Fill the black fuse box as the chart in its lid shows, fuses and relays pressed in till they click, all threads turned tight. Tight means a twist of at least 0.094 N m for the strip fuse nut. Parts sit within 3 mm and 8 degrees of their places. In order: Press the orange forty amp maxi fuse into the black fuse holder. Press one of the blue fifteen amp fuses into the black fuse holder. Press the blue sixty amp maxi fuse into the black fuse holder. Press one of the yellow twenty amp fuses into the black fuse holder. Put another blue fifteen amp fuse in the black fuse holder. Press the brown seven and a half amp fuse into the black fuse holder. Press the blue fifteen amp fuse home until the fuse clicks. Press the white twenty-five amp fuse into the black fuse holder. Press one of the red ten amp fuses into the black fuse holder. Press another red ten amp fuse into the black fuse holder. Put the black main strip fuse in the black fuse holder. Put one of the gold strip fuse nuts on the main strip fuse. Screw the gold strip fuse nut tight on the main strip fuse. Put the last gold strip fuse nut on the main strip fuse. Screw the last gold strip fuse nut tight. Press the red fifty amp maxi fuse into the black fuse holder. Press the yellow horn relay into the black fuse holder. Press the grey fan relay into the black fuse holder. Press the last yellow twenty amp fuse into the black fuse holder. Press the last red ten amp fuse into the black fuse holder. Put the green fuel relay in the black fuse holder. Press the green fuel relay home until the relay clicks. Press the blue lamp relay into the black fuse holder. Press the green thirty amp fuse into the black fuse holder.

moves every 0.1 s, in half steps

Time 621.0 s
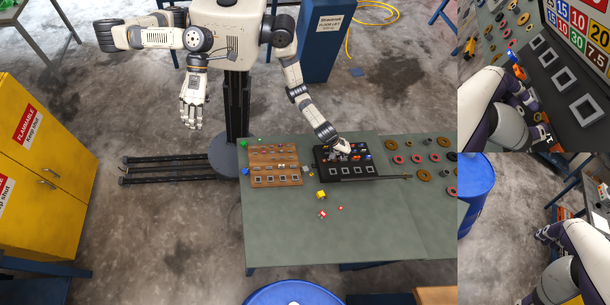C559 R478659389500600500477500403096t515488623i521606624m504606625r487607622l472604602e406623444 L623764399500600500400500504009t515471624i515436626m507457573r490460566l479461559e583735480

hold
hold
hold
hold
L502506501500490500500
L500508503500480500500t500496500i501505500m499499501
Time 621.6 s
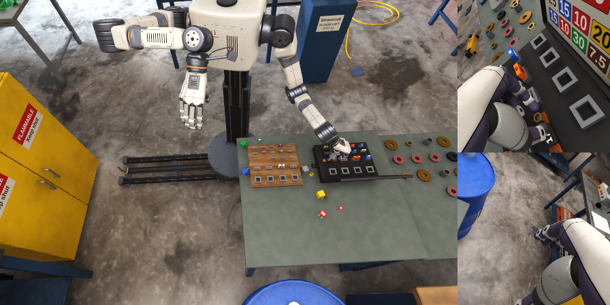C559 R477659389500600500477500403096t515488623i521606624m504606625r487607622l472604602e406623444 L623764399500600499400500499009t515471624i515436626m507457574r490460566l479461559e583735480

hold
Lt500496500i501506500
L502508501501500498500t500497501i500501500
L502510501501506498500t500496500
L500510500501526498500t500495500e523494529
